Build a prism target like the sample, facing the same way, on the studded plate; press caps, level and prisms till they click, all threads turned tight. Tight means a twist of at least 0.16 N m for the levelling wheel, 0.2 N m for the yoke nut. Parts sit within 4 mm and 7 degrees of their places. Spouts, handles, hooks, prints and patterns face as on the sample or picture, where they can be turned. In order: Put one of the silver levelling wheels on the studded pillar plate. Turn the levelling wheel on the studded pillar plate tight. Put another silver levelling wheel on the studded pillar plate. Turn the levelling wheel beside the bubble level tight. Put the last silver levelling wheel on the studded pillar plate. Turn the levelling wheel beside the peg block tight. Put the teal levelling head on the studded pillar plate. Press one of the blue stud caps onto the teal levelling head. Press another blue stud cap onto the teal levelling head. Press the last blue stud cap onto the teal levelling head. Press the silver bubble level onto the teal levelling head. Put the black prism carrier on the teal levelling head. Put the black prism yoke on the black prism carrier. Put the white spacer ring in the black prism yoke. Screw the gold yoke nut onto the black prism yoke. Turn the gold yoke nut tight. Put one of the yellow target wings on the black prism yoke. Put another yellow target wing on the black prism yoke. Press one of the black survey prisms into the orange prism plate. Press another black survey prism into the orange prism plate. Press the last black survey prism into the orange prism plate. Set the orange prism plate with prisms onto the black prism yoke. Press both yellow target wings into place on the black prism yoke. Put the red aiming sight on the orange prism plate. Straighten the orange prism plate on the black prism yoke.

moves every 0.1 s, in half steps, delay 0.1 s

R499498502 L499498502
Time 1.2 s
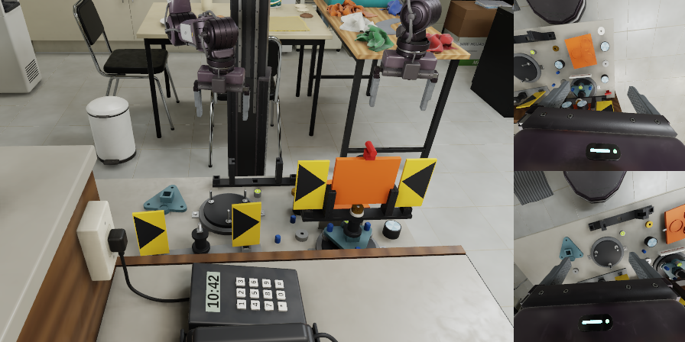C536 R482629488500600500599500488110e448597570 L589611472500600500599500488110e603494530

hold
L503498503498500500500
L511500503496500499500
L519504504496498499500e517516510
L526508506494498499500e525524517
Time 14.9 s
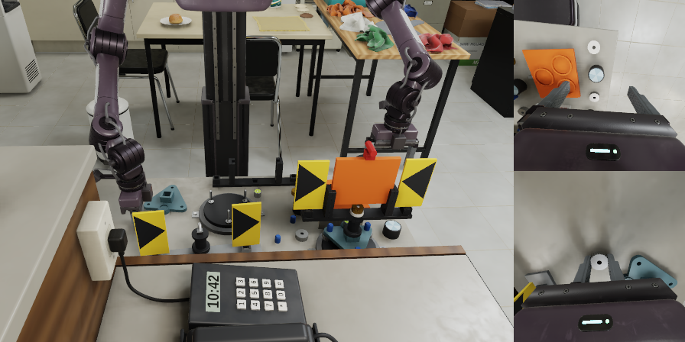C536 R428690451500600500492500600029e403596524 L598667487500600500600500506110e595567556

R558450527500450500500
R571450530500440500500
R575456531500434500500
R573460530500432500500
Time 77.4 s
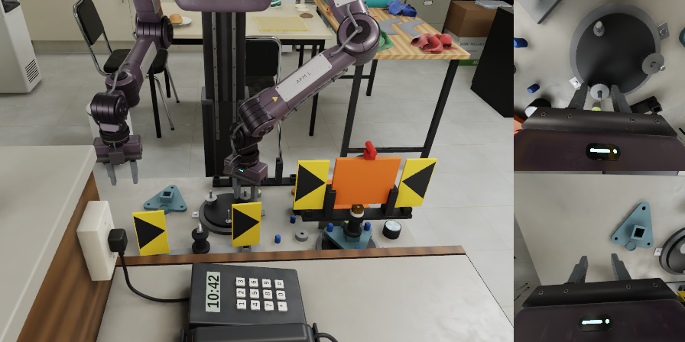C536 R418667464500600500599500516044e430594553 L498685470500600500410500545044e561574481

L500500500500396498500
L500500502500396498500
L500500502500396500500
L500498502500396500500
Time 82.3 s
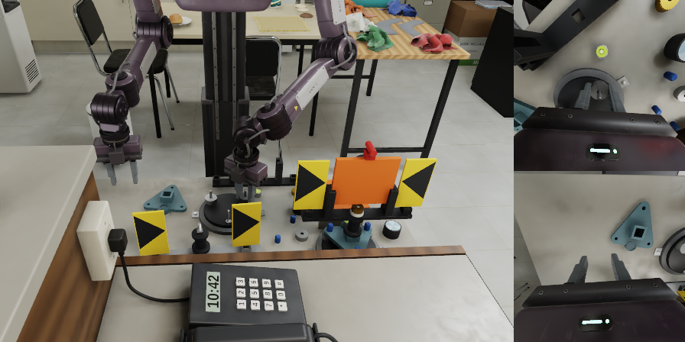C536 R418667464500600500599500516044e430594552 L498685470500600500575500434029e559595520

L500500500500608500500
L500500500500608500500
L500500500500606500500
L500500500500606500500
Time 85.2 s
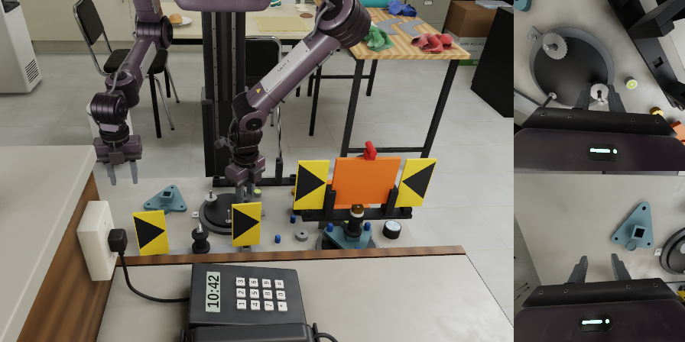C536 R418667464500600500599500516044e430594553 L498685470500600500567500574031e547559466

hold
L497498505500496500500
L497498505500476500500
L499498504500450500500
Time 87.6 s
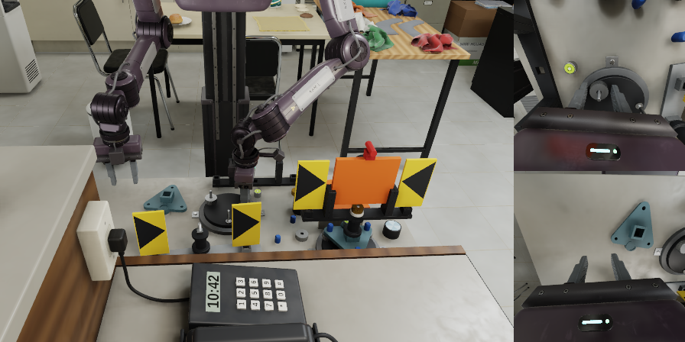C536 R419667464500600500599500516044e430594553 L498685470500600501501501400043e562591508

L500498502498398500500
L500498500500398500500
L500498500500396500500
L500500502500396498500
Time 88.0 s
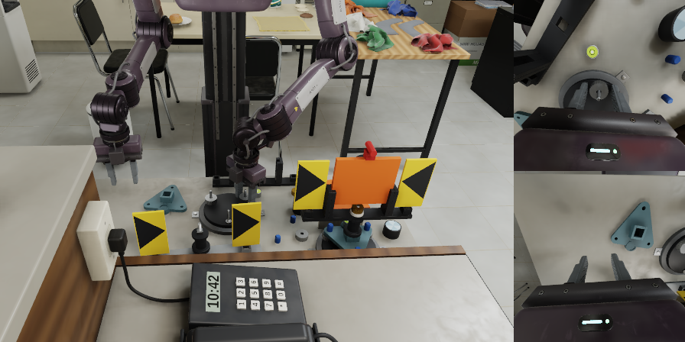C536 R419667464500600500599500516044e430594553 L498685470500600501573501432043e558595520

L499500502500398498500
L499498502498398500500
L500498502498398500500
L500500502500398498500
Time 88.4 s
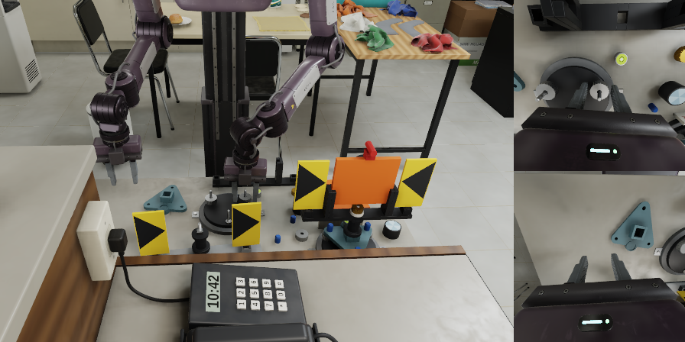C536 R418667464500600500599500516044e430594552 L498685470500600500600500506043e552598532

L500500500500398498500
L500500500498398500500
L500498502498398500500
L500498502500398498500e473500517
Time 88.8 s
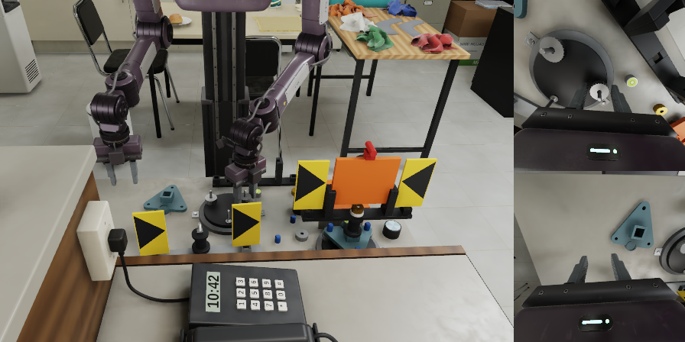C536 R418667464500600500599500516044e430594552 L498685470500600500565500576043e545599540

L500498500500396498500
L500500502500404498500
L500500502498442500500
L500500502498482500500
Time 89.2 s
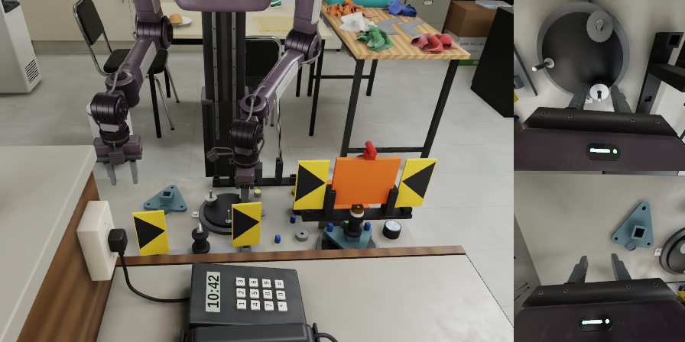C536 R418667464500600500599500516044e430594552 L498685470500600501497499600043e538598544

hold
L502498500
L502498500500502500460
L500498502500500500460
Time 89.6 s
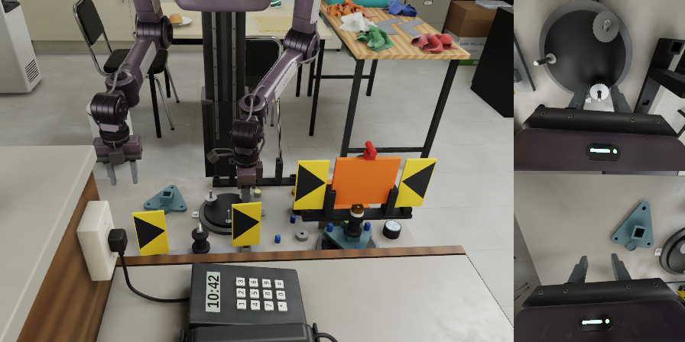C536 R418667464500600500599500516044e430594552 L498685470500600500494500600043e537598544

L500500502500500500460
hold
L500498502500500500466
hold
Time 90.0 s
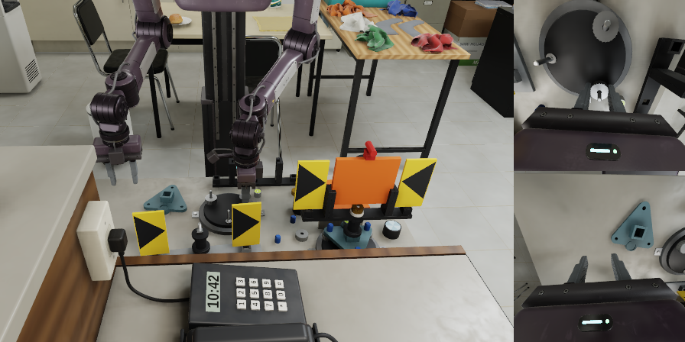C536 R418667464500600500599500516044e430594552 L498685470500600500494500600030e537598544

L500498502500504500500
L500498500500526500500
L500498500500550500500
L500498500498576500500
L500498500500596500500
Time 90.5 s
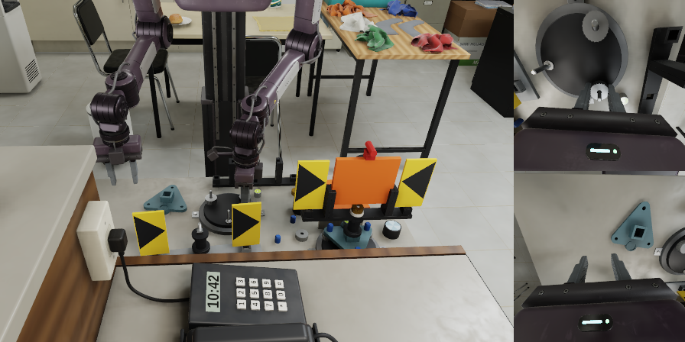C536 R418667465500600500599500516044e430594552 L498685470500600500514500599029e539599543

L500498500500604500500e539500474
L500498500500604500500
L500498502500604500500
L500498502500604500500
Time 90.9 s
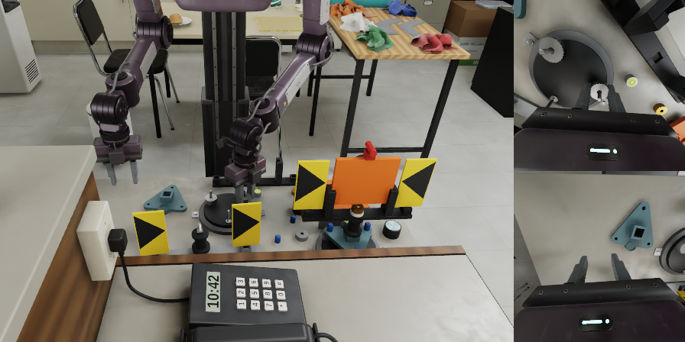C536 R419667464500600500599500516044e430594552 L498685470500600500579500561029e547599538

L500498502500606500500
L500498502500606502500
L500498500500604500500e527492448
L500498500500604500500
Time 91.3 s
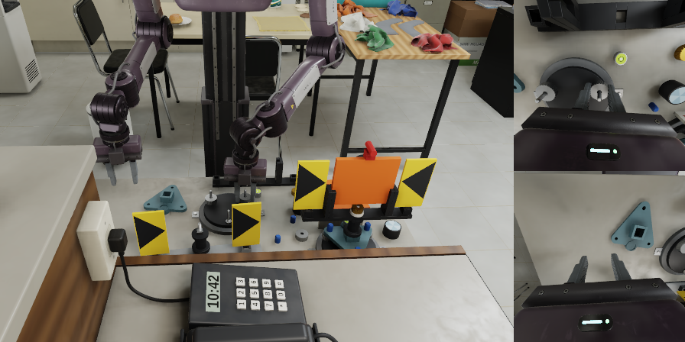C536 R418667464500600500599500516044e430594552 L498685470500600500599500484029e553598531

L500498500500604502500
L500498500500604500500
L500498500500604500500
L500498500500604500500
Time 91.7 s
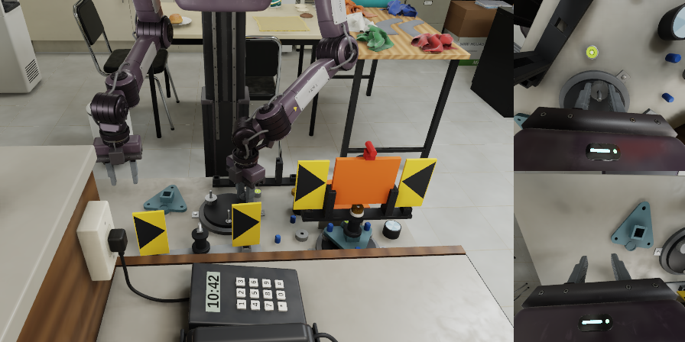C536 R418667464500600500599500516044e430594553 L498686470500600500556500417029e559595519

L500498500500604500500
L500498500500604500500
L500498500500604500500
L500498500500604500500
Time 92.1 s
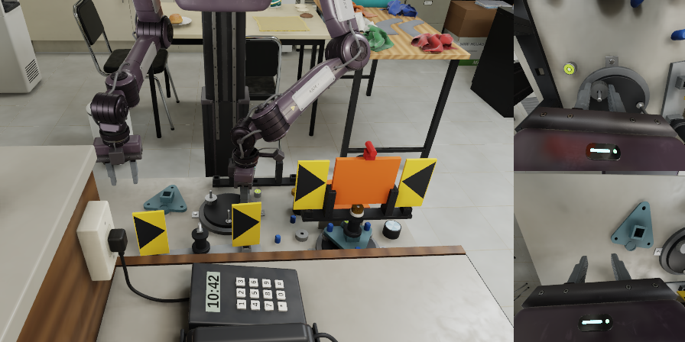C536 R419667464500600500599500516044e430594553 L498686470500600500479500402029e563590506

L500498500500604500500
L500498500500604500500
L500498500500604500500
L500498500500604500500
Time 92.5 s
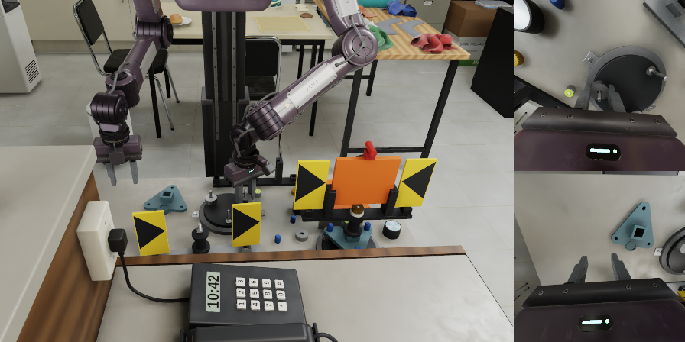C536 R418667464500600500599500516044e430594553 L498686470500600500415500448029e564584495

L500498500500604500500
L500498500500604500500
L500498500500604500500
L500498500500604500500
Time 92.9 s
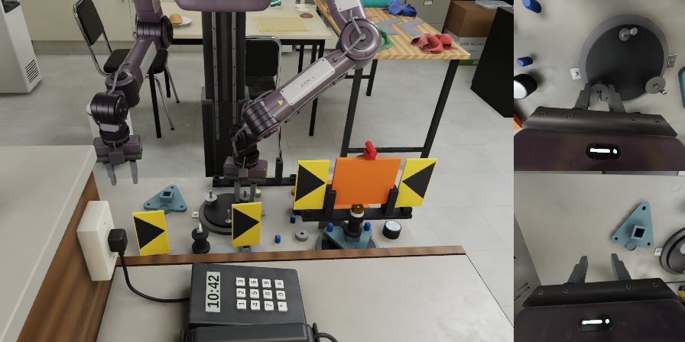C536 R418667464500600500599500516044e430594553 L498686470500600500403500526029e562578486

L500498500500604500500
L500498500500604500500
L500498500500606500500
L500498500500600500500
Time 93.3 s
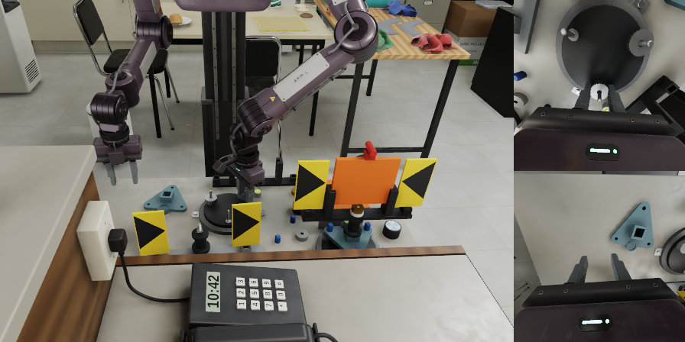C536 R418667464500600500599500516044e430594553 L498686470500600500451500587029e558571477

L500498500498566500500
hold
L498498500500506500500
hold
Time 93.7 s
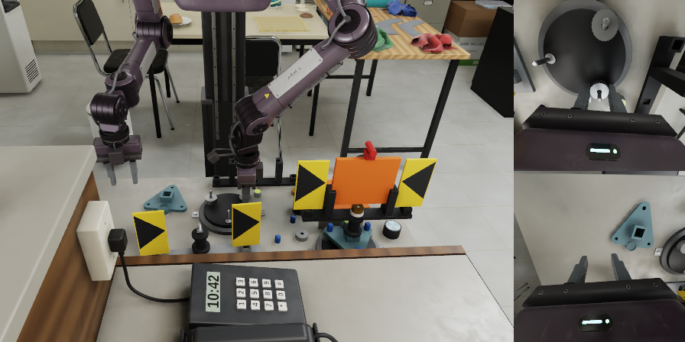C536 R418667464500600500599500516044e430594553 L498686470500600500496500600032e555567473

hold
L498498500500502502512
hold
hold
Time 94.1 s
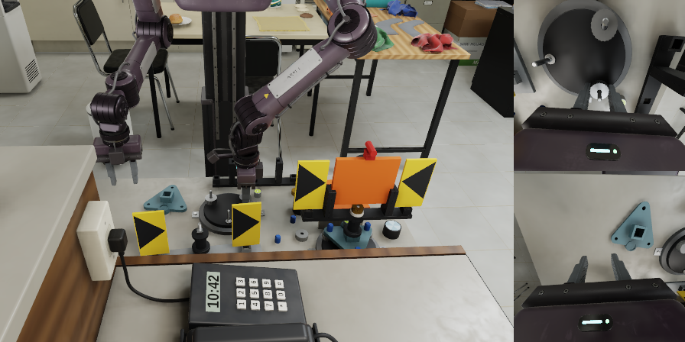C536 R418667464500600500599500516044e430594553 L498686470500600500497500600032e555567473

hold
L499500502500500500500
hold
hold
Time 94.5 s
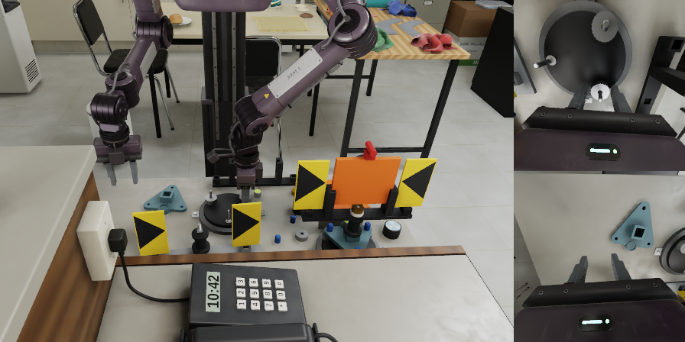C536 R418667464500600500599500516044e430594553 L498686470500600500497500600044e555567473

hold
L500476502498496500504
L502454501498488500500
L504452499496466501500
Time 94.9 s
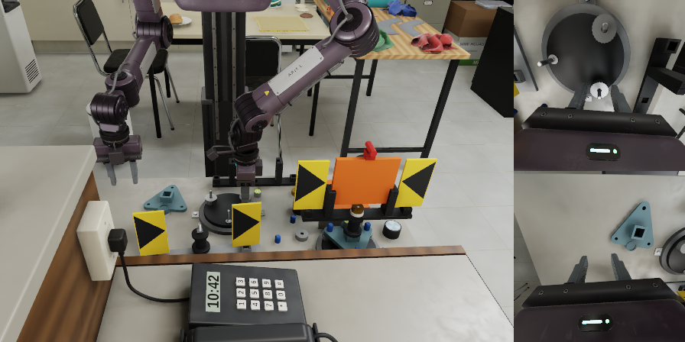C536 R418667464500600500599500516044e430594553 L498682470500600500494500600044e556566472

L506456499494444501500
L511460495493434504500
L515466492493430506500
L516472490493430506500
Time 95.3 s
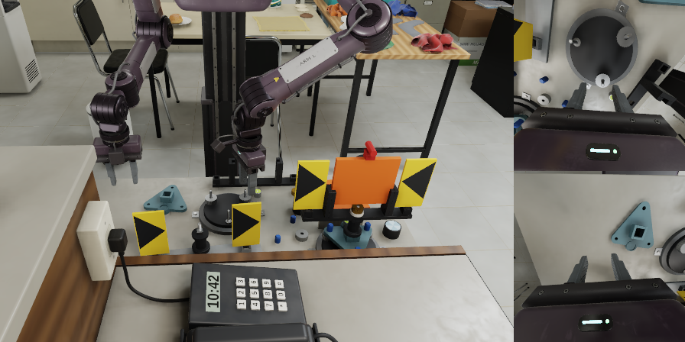C536 R418667464500600500599500516044e430594553 L500673469499600495453504588048e564564474

L519478485493430506500e533500519
L519482485494430508500
L521486485494430510500
L523490484494430510500
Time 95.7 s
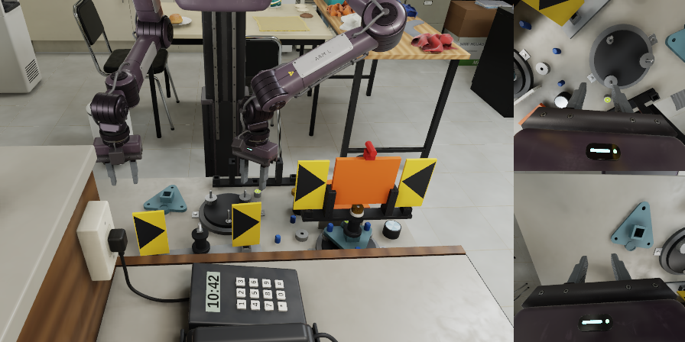C536 R418667464500600500599500516044e430594553 L504668465497599489414504551048e572565479

L523492484492432510500
L521494485493432512500
L520496483493432514500
L520498483496432515500
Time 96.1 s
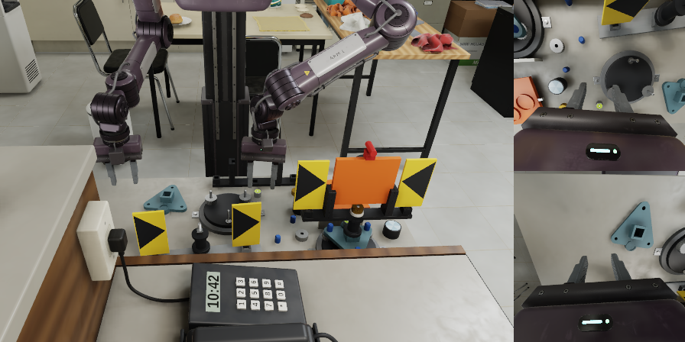C536 R419667464500600500599500516044e430594553 L508667462497599483400498506048e580567487

L523500484496432515500
L523502484494432516500
L521502485494432518500
L519502485496434519500
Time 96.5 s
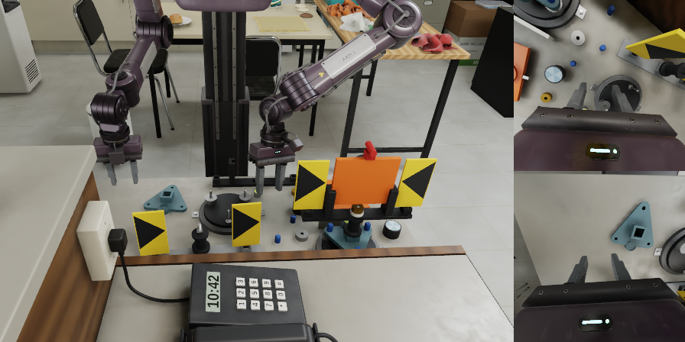C536 R419667464500600500599500516044e430594553 L514667457495597476416483449048e585568495

L519504485496434519500
L521506485495432520500
L521506485495434522500e515504527
L521506485495434524500e512502526
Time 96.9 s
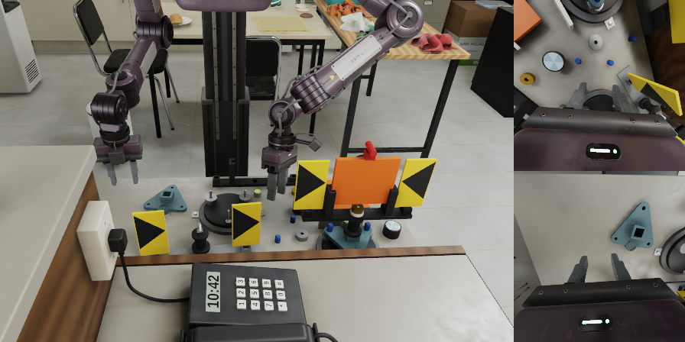C536 R419667464500600500599500516044e430594553 L519668454494595470456471415048e589570502

L519506485495434524500
L521508485495436524500
L521508485496436526500
L521508485498436527500
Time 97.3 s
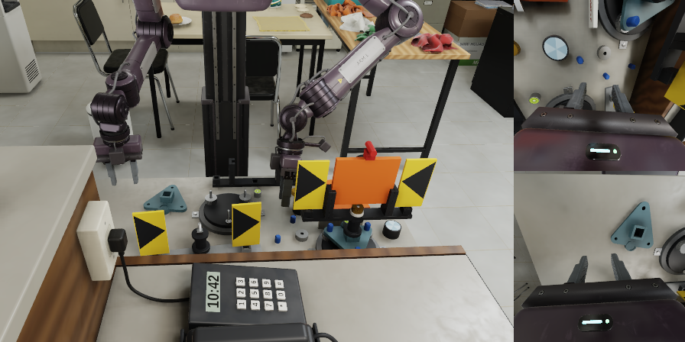C536 R419667464500600500599500516044e430594553 L523670450493593464509465407048e591571509

L521510485499436529500
L521512485497436530500
L523514484497436530500
L522516482497438530500e496512519
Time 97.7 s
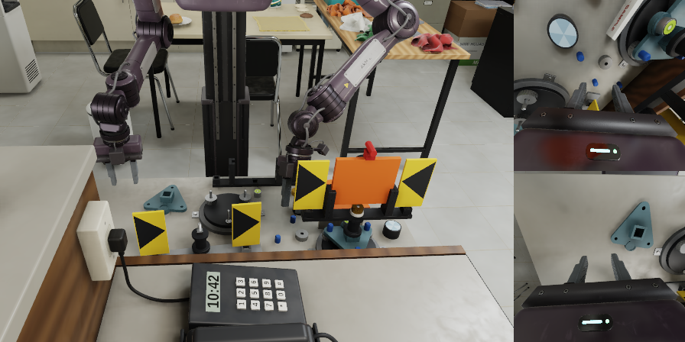C536 R419667464500600500599500516044e430594553 L528673446491591459560472425048e592574516

L522518482497440532500e494512518
L520520483497440532500e491516521
L519522485499444529500
L514520490500458525500
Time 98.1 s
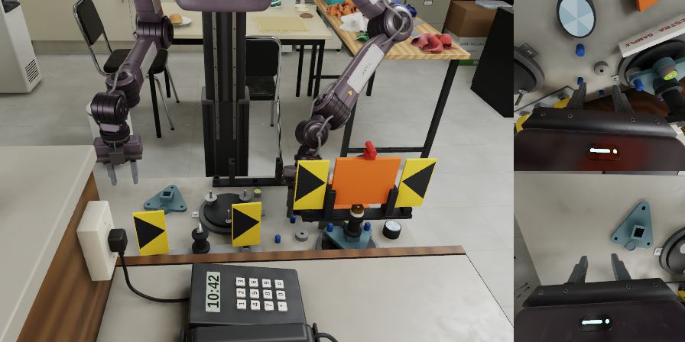C536 R419667464500600500599500516044e430594553 L534677442491588453592490462048e590577520

L507516496498472517500
L502508500498484509500
hold
hold
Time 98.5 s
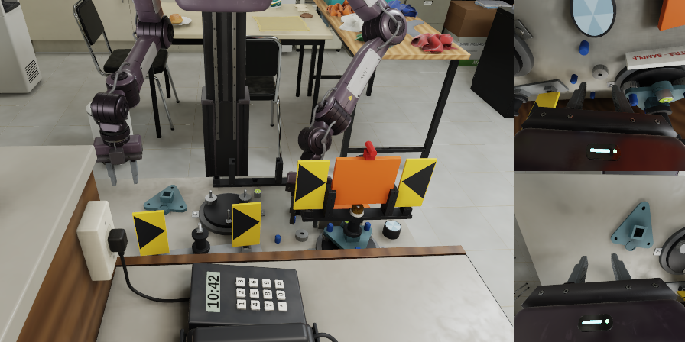C536 R419667464500600500599500516044e430594553 L535680440490586451598500481048e588580523

hold
L500520502500498500500
L499542502500494500500
L497544503500494500500
L499534502
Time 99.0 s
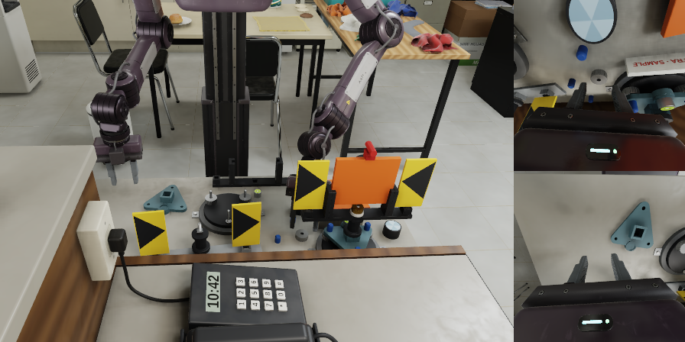C536 R419667464500600500599500516044e430594553 L535685440491587451598500483048e585582523

L499518502
hold
hold
L500498502500500498460
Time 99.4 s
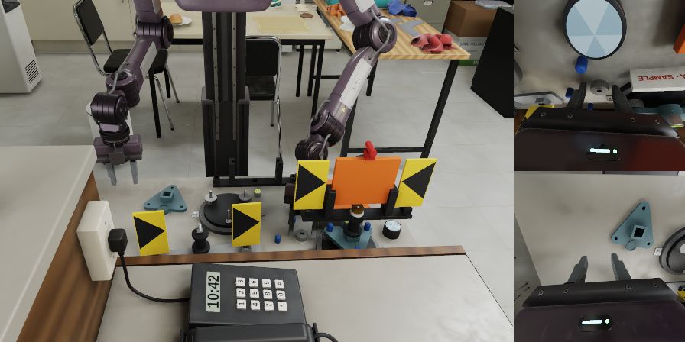C536 R419667464500600500599500516044e430594553 L535690440492587451599500484048e582584522

L500500502500500498460
L498498500500500500460
L498498500500500500460
L500498500500500500468
